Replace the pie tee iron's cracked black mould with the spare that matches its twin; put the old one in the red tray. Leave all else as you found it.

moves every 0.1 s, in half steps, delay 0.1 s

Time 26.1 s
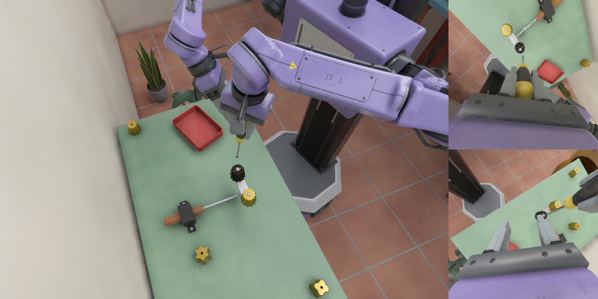C559 R506647371545585471493471404056e489587467 L510634344493600502411493545029e595590319

R502528532488498541500 L493524490495508490500
R502528534488500539500e529472547 L498530494
R500526532488500539500 L500526498
R500524530488500537500 L502516500500500500500
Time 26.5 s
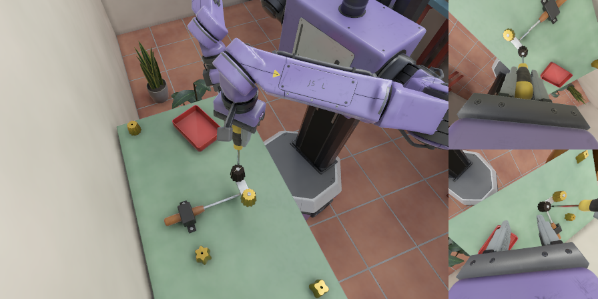C559 R506653377522591464502463407056e494581476 L508639342500600500413500549029e590591321

R499520526490498531500
R501516520493500522500
R501510512493480524500 L500498500
R500506506494442534500e485514511
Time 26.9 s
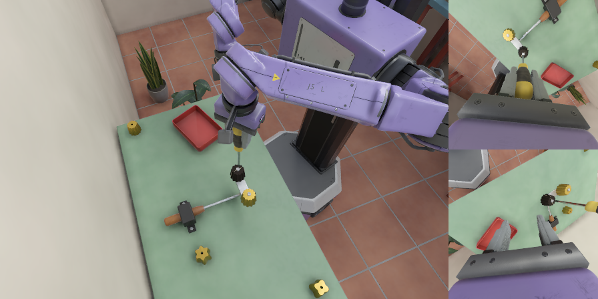C559 R506656381506591459510458410056e500576482 L509640342500600500413500549029e590591320

R500502502496410544500
R498500502497394550500e451544511
R498500500497392550500
R500500500495392550500
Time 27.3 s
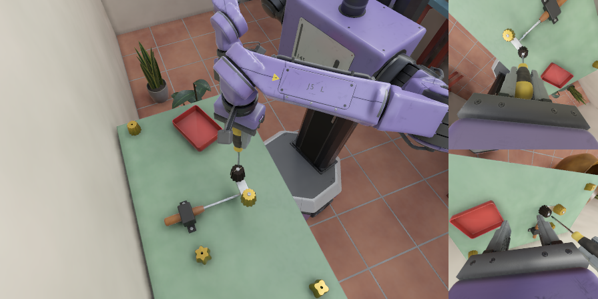C559 R506657381503591458566467433056e496580484 L509640342500600500413500549029e590591320

R502500500497392548500e462546506
R502500500497390550500
R500500500496412540500
R498498500497450524500
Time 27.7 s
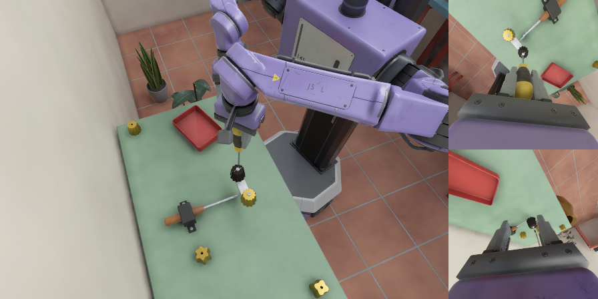C559 R506657381503591458598490485056e488589485 L509640342500600500413500549029e590591320

hold
hold
R502500500500500500500
hold
